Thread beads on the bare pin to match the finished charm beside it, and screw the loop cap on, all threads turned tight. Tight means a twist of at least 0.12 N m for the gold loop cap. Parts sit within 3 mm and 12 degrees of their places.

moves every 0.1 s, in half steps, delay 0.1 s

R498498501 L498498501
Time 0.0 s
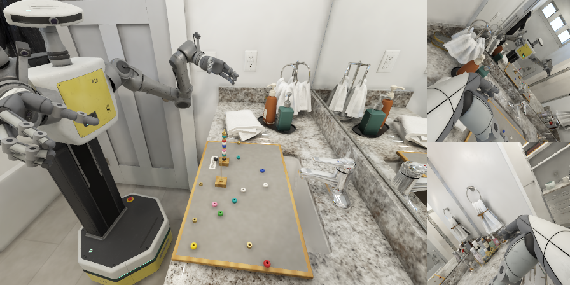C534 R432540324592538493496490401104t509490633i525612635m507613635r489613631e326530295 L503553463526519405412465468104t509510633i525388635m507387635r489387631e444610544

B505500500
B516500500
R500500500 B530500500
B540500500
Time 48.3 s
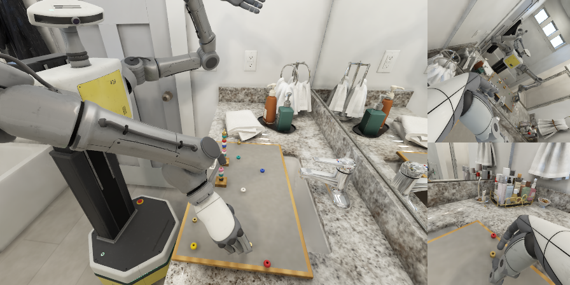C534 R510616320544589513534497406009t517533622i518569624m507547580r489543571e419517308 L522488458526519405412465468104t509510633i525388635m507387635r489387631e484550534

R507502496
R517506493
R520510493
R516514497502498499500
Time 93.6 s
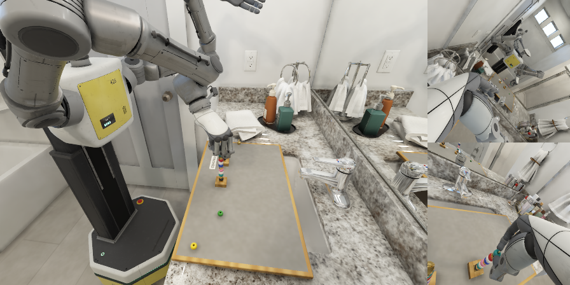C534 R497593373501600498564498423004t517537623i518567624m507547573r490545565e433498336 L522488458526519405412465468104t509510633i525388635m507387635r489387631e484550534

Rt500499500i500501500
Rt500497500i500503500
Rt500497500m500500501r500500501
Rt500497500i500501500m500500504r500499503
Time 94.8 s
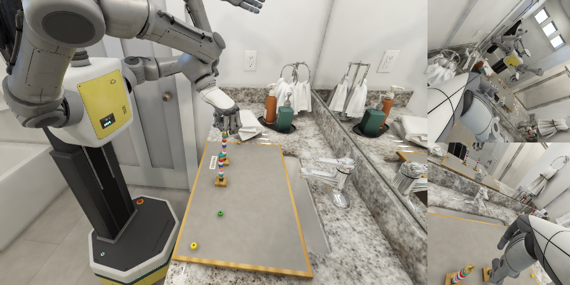C534 R504580394502600498577497436010t517532623i518569624m507547580r490543571e437494349 L522488459526519405412465468104t509510633i525388635m507387635r489387631e484550534

R518534593502470499500
R518556588502470499500
R519570579502470499500
R518578572502470499500
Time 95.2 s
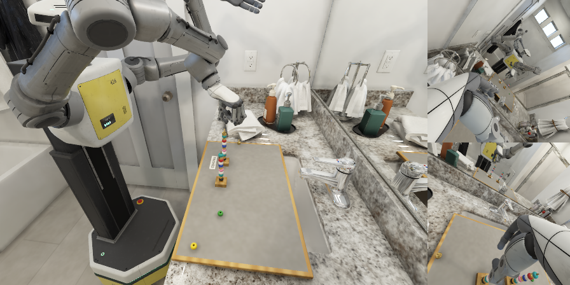C534 R509588414502600498589497454010t517532623i518569624m507547580r490543571e446501360 L522488459526519405412465468104t509510633i525388635m507387635r489387631e484550534

R521584567502470499500
R524586564502470499500
R522578552502476499500e536560541
R515564538503486497500
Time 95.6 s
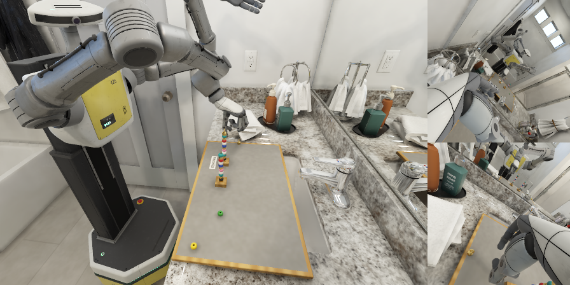C534 R514605428502600498596498474010t517532623i518569624m507547580r490543571e454513369 L522488459526519405412465468104t509510633i525388635m507387635r489387631e484550534

R507544520
R501520507
R499504498
hold
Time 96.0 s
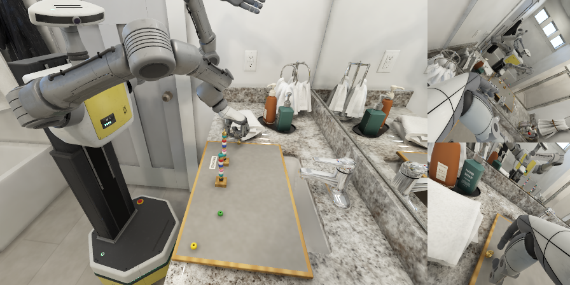C534 R516613432503600499597497477010t517532623i518569624m507547580r490543571e456517372 L522488459526519405412465468104t509510633i525388635m507387635r489387631e484550534

hold
R506502500
R513508502
R513514502500498500500
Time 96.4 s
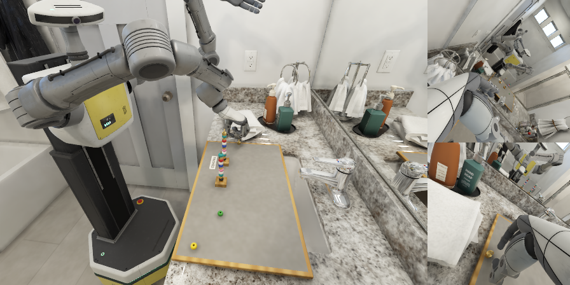C534 R517614432503600500597497477010t517532623i518569624m507547580r490543571e457518373 L522488459526519405412465468104t509510633i525388635m507387635r489387631e484550534

R508518501
R503522497500500500500
R497524497
R497522497
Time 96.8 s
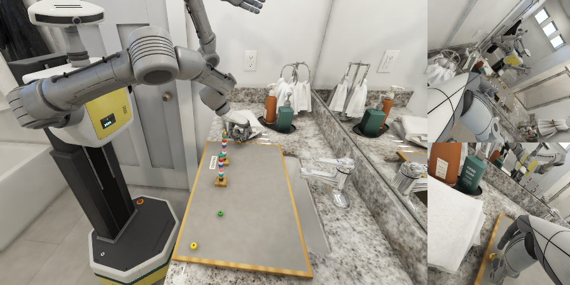C534 R519618433502600500597498478010t517532623i518569624m507547580r490543571e458521373 L522488459526519405412465468104t509510633i525388635m507387635r489387631e484550534

R497520500t501503500i500498500
R499516498t501506500i500494500
R499510498
R497504497t501506500i501494500
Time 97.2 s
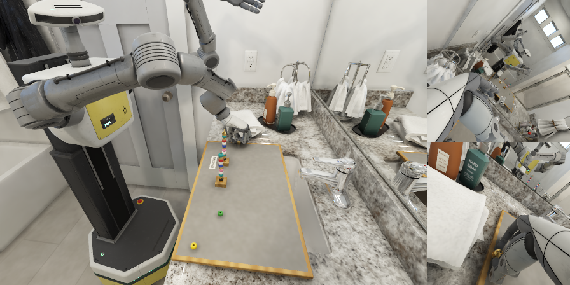C534 R520622433503600500597497478004t517536623i518566624m507547580r490543571e459524374 L522488459526519405412465468104t509510633i525388635m507387635r489387631e484550534

R494502500t500502499i500499499
Rt500504498i500496498m500500499r500500499
Rt500505498i501494497m500500496r500500497
Rt500504499
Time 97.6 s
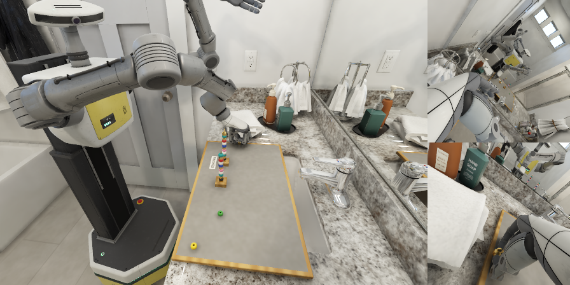C534 R520622433503600500597497478001t518539622i518566624m507547579r490543570e459524374 L522488459526519405412465468104t509510633i525388635m507387635r489387631e484550534

Rt500504499m500500496r500500497
R496498498t500504499m500500497r500500497
R495486494t500504499m500500497r500500497
R494468490t500504499m500500497r500500497
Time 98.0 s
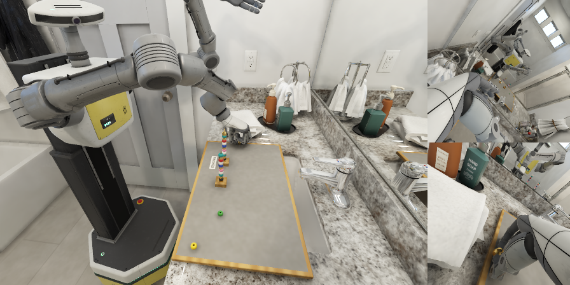C534 R519622433503600500597497478001t518539622i519565623m507547574r490543566e459523374 L522488459526519405412465468104t509510633i525388635m507387635r489387631e484550534

R492440478500496500500t500502499i500497499r500501498
R488422465500494500500t500502499m500501499r499502499
R486410454500492500500t500502499m500501501r499501501
R484408448500490500500
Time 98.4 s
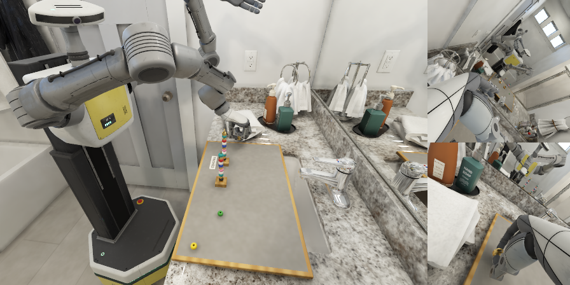C534 R518610427503600500598497481002t518538622i519565623m507547572r489545564e454513365 L522488459526519405412465468104t509510633i525388635m507387635r489387631e484550534

R484408442500488500500t500503499r500500501
R483412438500488500500t500504499i501496499e455456428
R480416432500488503500t500504499m500500499r500501499e451462426
R478424426500488503500t500505498i501495498m500500498r500501498
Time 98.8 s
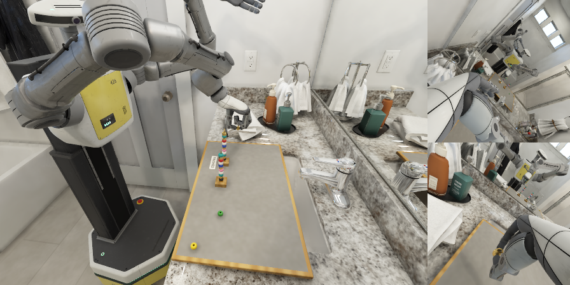C534 R515591415504600500599496489002t518538622i519565624m507548573r489545565e443503349 L522488458526519405412465468104t509510633i525388635m507387635r489387631e484550534

R476438418500486500500t500505499
R475454410500486500500t500505499
R469476404501486502500t500505499m500500499r500500499
R464496401500484503500
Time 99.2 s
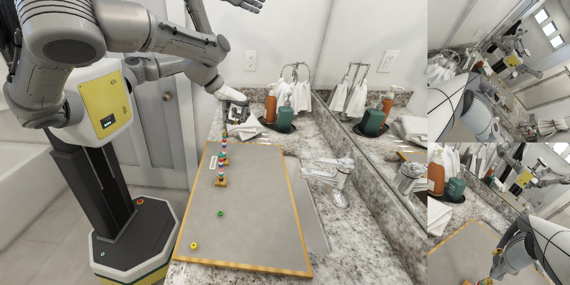C534 R510580398503600500600497499001t518539622i519564624m507548571r489546563e431501330 L522488458526519405412465468104t509510633i525388635m507387635r489387631e484550534

R460512400498484501500e438524411
R458520404500484500500e436526418
R458524412500484500500
R458524422500486500500
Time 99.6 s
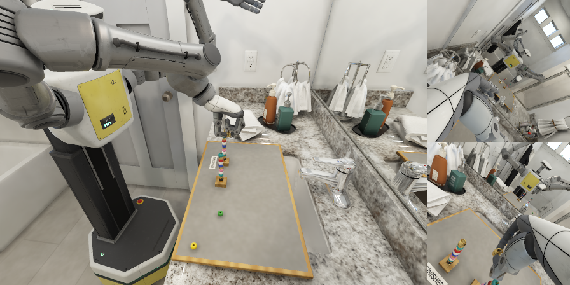C534 R502582378503600500599497510001t518539622i519564624m507548570r489546562e417506312 L522488458526519405412465468104t509510633i525388635m507387635r489387631e484550534

R466520442500490503500t500504499i500496499
R475512466500494503500t500503499i500497499m500500501r500500501
R487506488m500500502r500499502
hold
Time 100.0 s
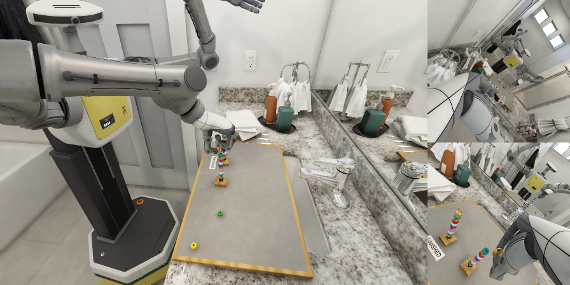C534 R496586367503600501598497517002t518539623i518565624m507548571r489546563e409510305 L522488458526519405412465468104t509510633i525388635m507387635r489387631e484550534

R497500503500500500500m500500502r500500502
hold
R498498501
R502498511
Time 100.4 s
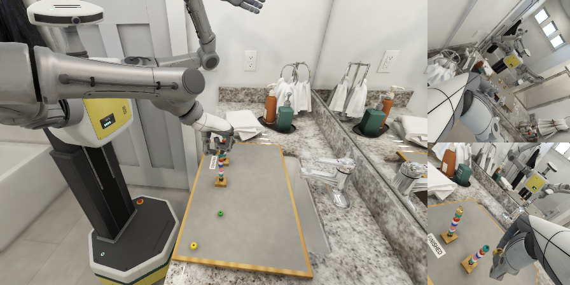C534 R496586368502600501598497517001t518539622i518565624m507548573r489545565e409510305 L522488458526519405412465468104t509510633i525388635m507387635r489387631e484550534

R506500522
R508500525
R507502520
R502504511
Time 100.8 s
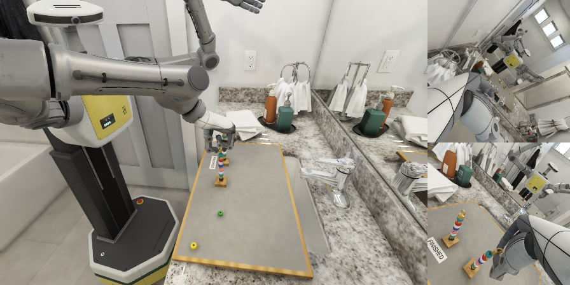C534 R498587372502600501598498517001t518539622i518565624m507548573r489545565e413510308 L522488458526519405412465468104t509510633i525388635m507387635r489387631e484550534

R500504503
R497504500
R497506500
R497508500
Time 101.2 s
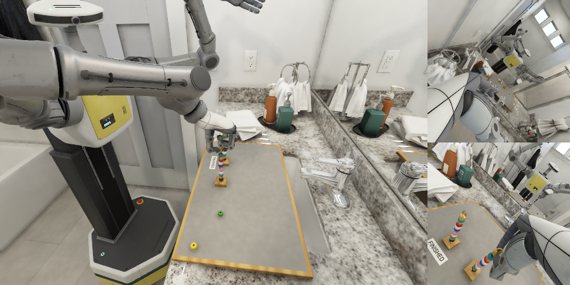C534 R498588372502600501598498517001t518539622i518565624m507548573r489545565e414510308 L522488458526519405412465468104t509510633i525388635m507387635r489387631e484550534

R498506501
hold
hold
R497498500
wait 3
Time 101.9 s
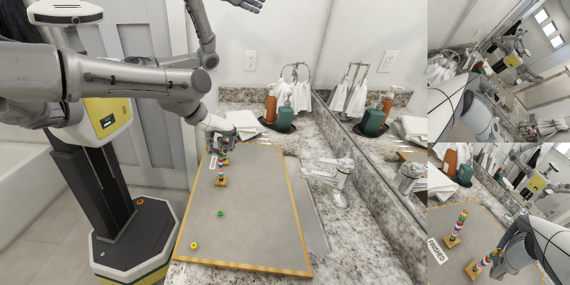C534 R498589373502600501598498517001t518539622i518565624m507548573r489545565e415511308 L522488458526519405412465468104t509510633i525388635m507387635r489387631e484550534

hold
R498498501
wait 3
R496500501500526500500e514478522
R493500501500554500500
R494498502499582498500t500503499
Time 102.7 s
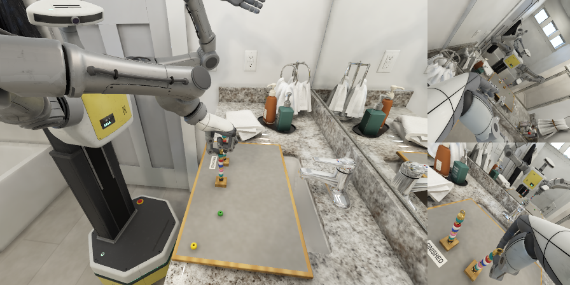C534 R498589373502600501600498499001t518539622i519565624m507548573r489545565e417507312 L522488458526519405412465468104t509510633i525388635m507387635r489387631e484550534

R495498504497602500500t500504498i501496498r500500499
R495498504497614500500t500504499i501495498m500500499e576468601
R497500503497616500500t500504499i501496499m500500498r500500498
R498498504497616500500t500504499m500500497r500501497
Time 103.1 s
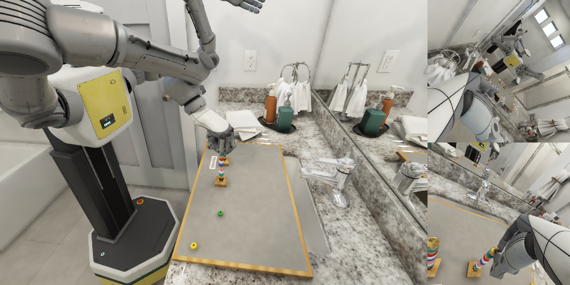C534 R497589373502600499572498430000t518542621i519560622m507548572r489545564e430501329 L522488458526519405412465468104t509510633i525388635m507387635r489387631e484550534

R498498504498616501500t500504499i500497499e572510594
R497500503498616501500t500503499m500501498r500501498
R497500503498614501500t500504499i500496499m500501498
R498500501498614501500t500504499
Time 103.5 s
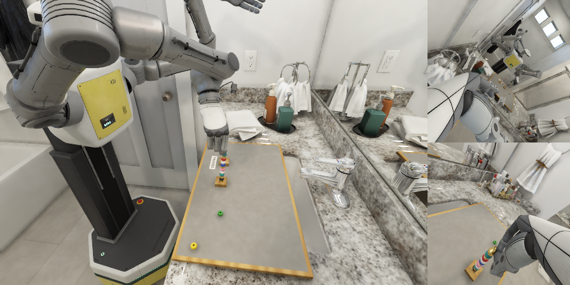C534 R497589374500600498497498400000t519544621i520558622m507548569r489547561e443504345 L522488459526519405412465468104t509510633i525388635m507387635r489387631e484550534

R500500500498614501500t500504499e545546546
R500500500498616501500t500505499i500497499e537540542
R503500500500616500500t500505499
R502500499502606499500t500505499i501496499r500500499e523546501
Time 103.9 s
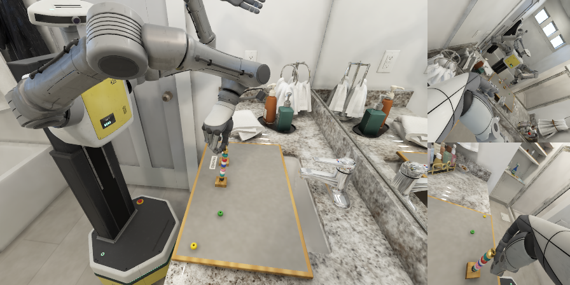C534 R497589375498600497425497434000t519545621i520558622m507548568r489547561e450512352 L522488459526519405412465468104t509510633i525388635m507387635r489387631e484550534

R500502494501564502500t500503499i500497499m500501499
Rt500502500i500498500m499500500r501500500
Rt500501500i500499500m500499503r500499502
Rm500499504r500499503
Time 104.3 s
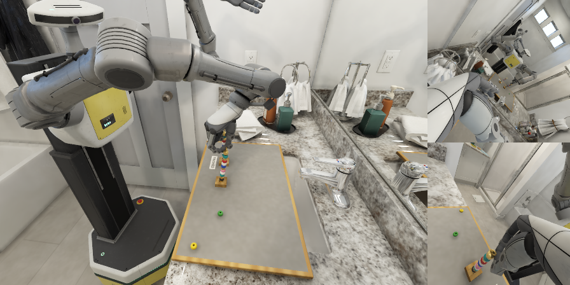C534 R498589375497600498410497457000t519545622i519558623m507548568r489546561e451515351 L522488458526519405412465468104t509510633i525388635m507387635r489387631e484550534

R497498500500500500500m500499504r500499503
Rr500499503
Rm500500502
hold
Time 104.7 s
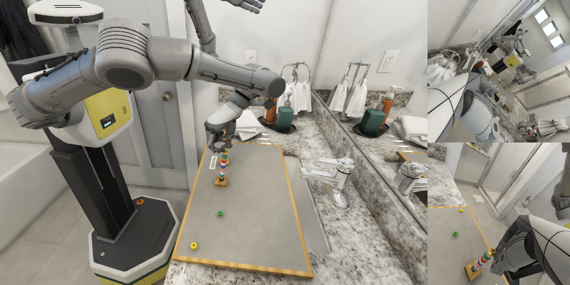C534 R498589375497600498410496457000t519545622i519558624m507547572r489545565e451515351 L522488459526519405412465468104t509510633i525388635m507387635r489387631e484550534

hold
Rm500500501
hold
Rt500502499i500497499
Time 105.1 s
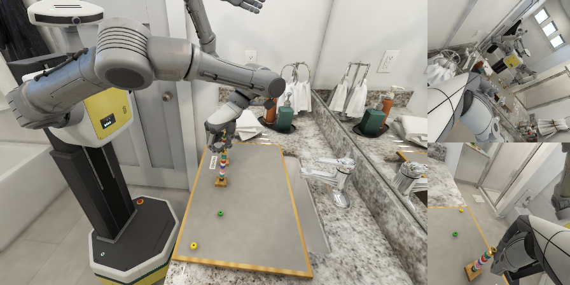C534 R498589375497600498410496457000t519545622i519558624m507547573r489545565e451515351 L522488459526519405412465468104t509510633i525388635m507387635r489387631e484550534

hold
R496500501
R494498502t500500499i500499499m500500502r500500502
R494496502t500499500i500499500r500499504
R496496501t499494500i499504500m500500502r500499505
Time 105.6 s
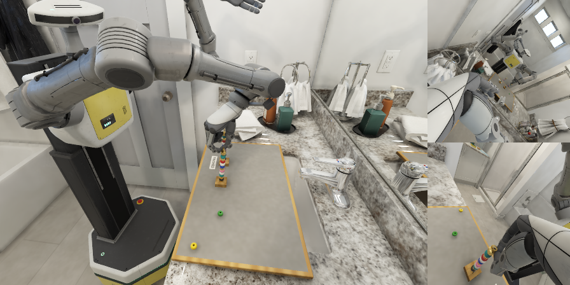C534 R497589375497600498410496457000t519544622i519558623m507547575r489544567e451515351 L522488458526519405412465468104t509510633i525388635m507387635r489387631e484550534

R497496500t499491500i499508500m500500502r500499504
Rt498490500i499510500m500500502
Rm500500502
Rm499500502
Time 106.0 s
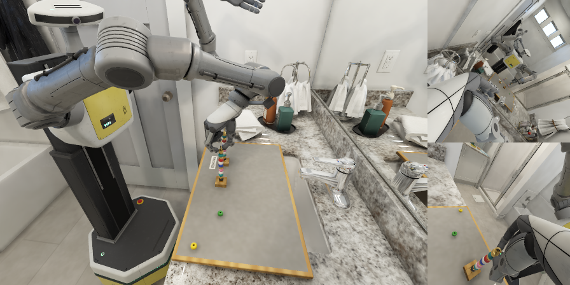C534 R497589376497600498410496457008t517534622i518568624m507547577r489543571e451515352 L522488459526519405412465468104t509510633i525388635m507387635r489387631e484550534

Rm499500502
Rm500500502
Rm500500502
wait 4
R495498497
hold
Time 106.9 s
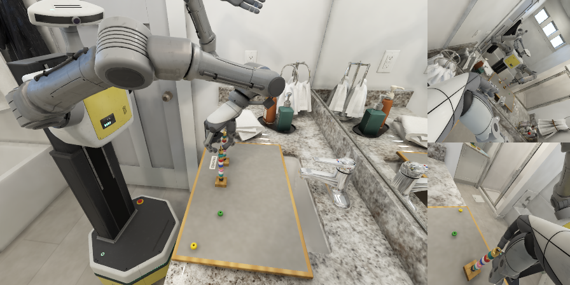C534 R497589376497600498410496457009t517533622i518569624m507547580r489543571e451515351 L522488459526519405412465468104t509510633i525388635m507387635r489387631e484550534

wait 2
Rt500499501i500501501
Rt498493506i498509507
Rt495479512i497525512
Rt493466510i498535508
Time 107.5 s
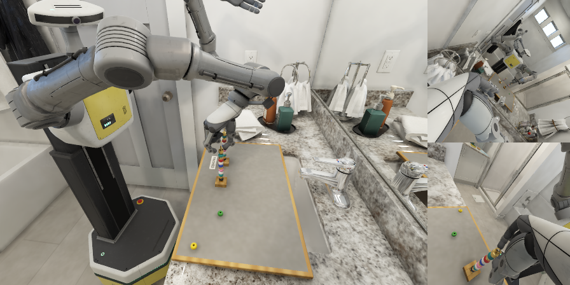C534 R497589375497600498410496457018t516528627i517577630m507547580r489543571e451515351 L522488459526519405412465468104t509510633i525388635m507387635r489387631e484550534

Rt494467504i500529502
Rt497479499i501516499
Rt499491498
hold
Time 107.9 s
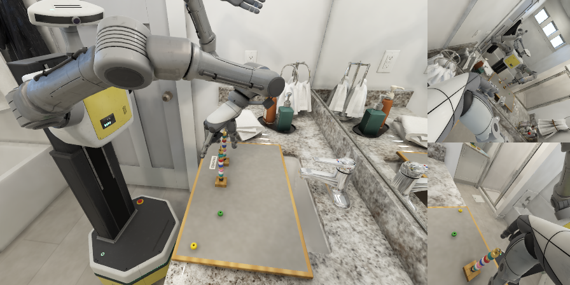C534 R497589375497600498410496457071t509492634i516611635m506547580r489543571e451515351 L522488459526519405412465468104t509510633i525388635m507387635r489387631e484550534

hold
R498492491502476496500t501505501i500497501
R498486483505446493500t501508501i500494501
R498482486505418496500t502510500i500491500
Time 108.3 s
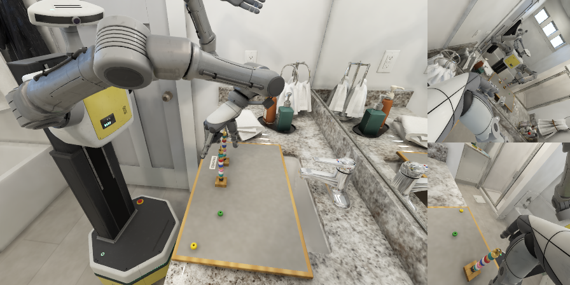C534 R497588374499600499415498447068t509493634i516608636m506547580r489543571e449512350 L523488458526519405412465468104t509510633i525388635m507387635r489387631e484550534

R496480493502400499500t502510500i500491500
R496482498500390500500t502510500i500491499e467448492
R499482498499388498500t502510500i500491500e459448480
R499488498499386498500t502510500i500490500e456460464
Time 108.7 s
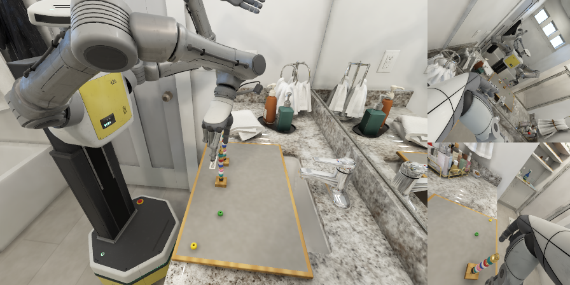C534 R497585373500600501471500404048t511507634i516595636m506547580r489543571e441501347 L522488459526519405412465468104t509510633i525388635m507387635r489387631e484550534

R497494497500388500500t502510500i500490500e453472446
R499498496500388500500t502510500i500489500
R499498496502388499500t502509500i500489500
R499498498502388499500t501507500i500489500
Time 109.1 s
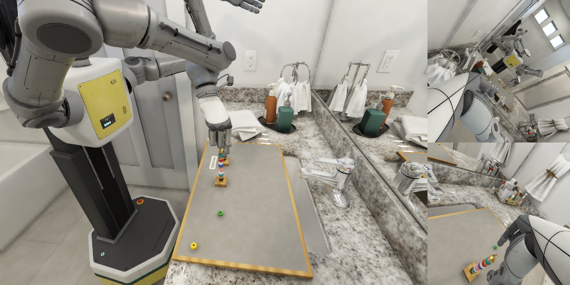C534 R498584373499600500551500414029t513519634i516582636m506547580r489543571e430497334 L522488458526519405412465468104t509510633i525388635m507387635r489387631e484550534

R497498500502388499500t501507500e438522408
R497498500502388499500t501508500i500494499
R497500497503392500500t500501500i500495499
R499498496503408500500t501512497i502483496m500500498r500500498
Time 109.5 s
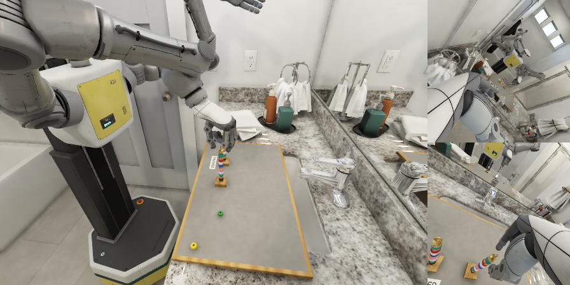C534 R498584373499600499597500477015t515528634i517572635m507547580r489543571e418503316 L522488459526519405412465468104t509510633i525388635m507387635r489387631e484550534

R500498497504430499500t500501500i500499500m500501500r500500501e475546450
R502498499503462497500t500502501i499500501m500500501r500500501
Rt500500501i499502502m500500501
Rt501503501
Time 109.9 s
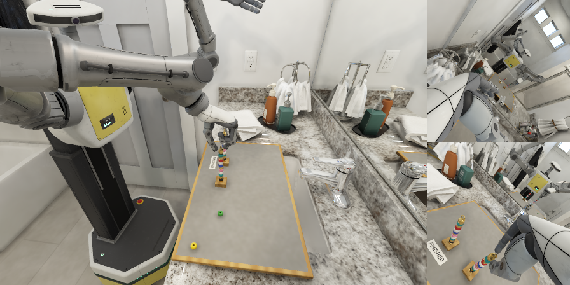C534 R498584373500600499598500520009t515532634i517567635m507547580r489543571e414509309 L522488458526519405412465468104t509510633i525388635m507387635r489387631e484550534

Rt501505500i501496500
Rt501505500i501495500
Rt501505500i501495500
Rt501504500i500495500
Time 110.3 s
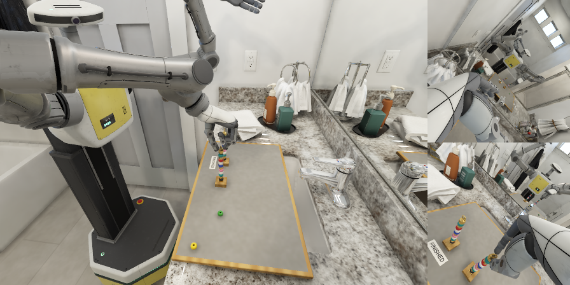C534 R498584373500600500598500519001t516537634i518561636m507547580r489543571e414509309 L522488458526519405412465468104t509510633i525388635m507387635r489387631e484550534

Rt501504500i500495500
Rt501504500i500496500
R497500503t501504500
Rt500506498i501492497
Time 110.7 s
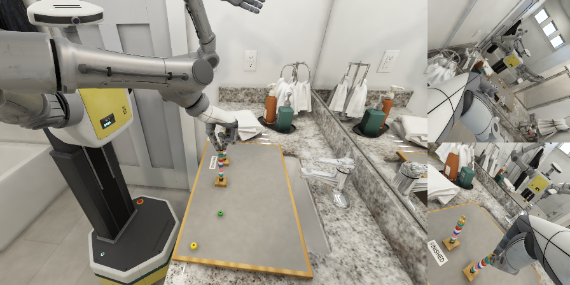C534 R498584373500600500598500519000t517541635i518557636m507547580r489543571e414509309 L522488458526519405412465468104t509510633i525388635m507387635r489387631e484550534

Rt502518493i504480492m500500497r500501497
Rt503529486i506470484r500500497
R497498500t504532483i507468482m500500496r500500497
R497498500501512502500t504533483i507468481m500500497r500500497
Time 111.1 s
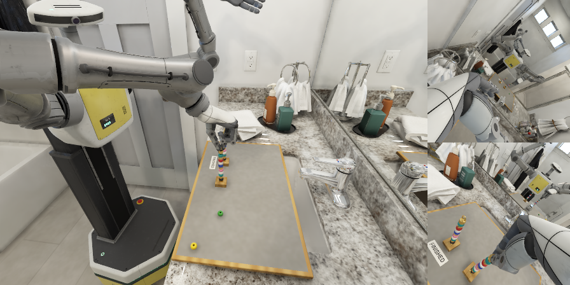C534 R498584373500600500598500519000t517544634i518554635m507547577r489544569e414509309 L522488458526519405412465468104t509510633i525388635m507387635r489387631e484550534

R496498501500534503500t504533483i507467481m500500497r500500497
R494498500500560503500t504533483m500500497r500500497
R494498500498584501500t504535481i507465479m500500497r500501497
R496498501498598501500t505536480m500500497r500501497e554454583
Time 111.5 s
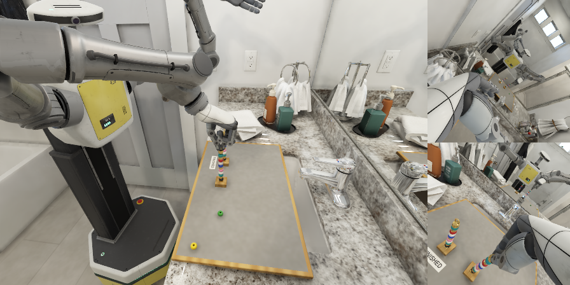C534 R498584373499600501599501489000t517544634i518553635m507547573r489544565e418502316 L522488458526519405412465468104t509510633i525388635m507387635r489387631e484550534

R496498501498604501500t505536480m500500497r500501497
R497498500497606500500t504536480i507465478m500500497
R496498498498606501500t504536480m500501497r500501498e565490592
R496498501498604501500t504536480
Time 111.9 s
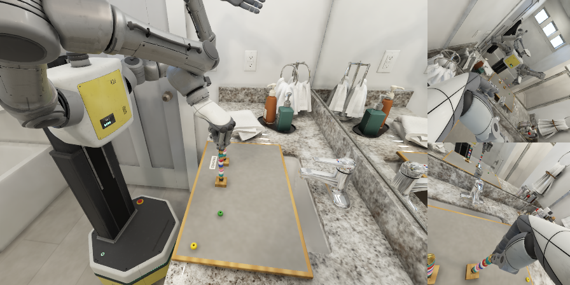C534 R498584373501600501566500425000t518544634i519553635m507547569r489545561e430496334 L522488458526519405412465468104t509510633i525388635m507387635r489387631e484550534

R494498502498604501500t504535481m500501499r500501499
R494498502500606503500t504535481
R496498501500604503500t504536481e550532554
R496500501501604502500t504536481i507465479
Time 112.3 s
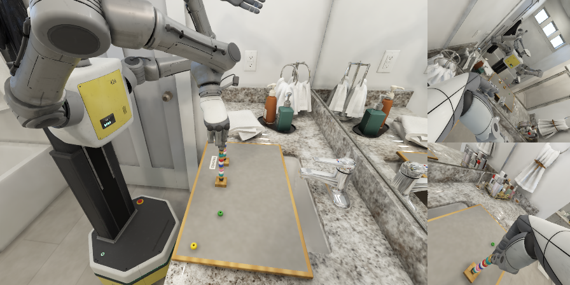C534 R498584373501600500497500400000t517544634i519553635m507548568r489546560e441500347 L522488459526519405412465468104t509510633i525388635m507387635r489387631e484550534

R496500501501604502500t504536481
R497500500503604500500t505536481
R497500500503604500500t505536480e529548506
R497500500502604499500t505536480
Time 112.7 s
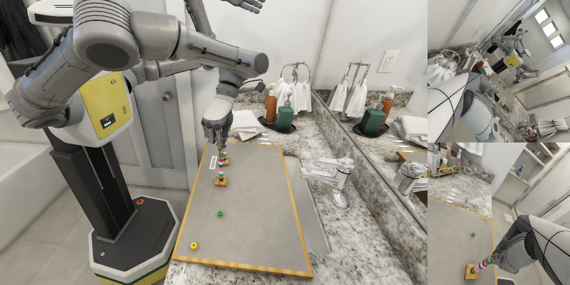C534 R497584374501600500430500429000t517544634i519553635m507548568r489546560e447508350 L522488459526519405412465468104t509510633i525388635m507387635r489387631e484550534

R498498501502604499500t505536480
R497498500503594500500t502519492i503481491
R499498498503574500500t500500501i500499500
R497500497502550499500t500499500i500501500
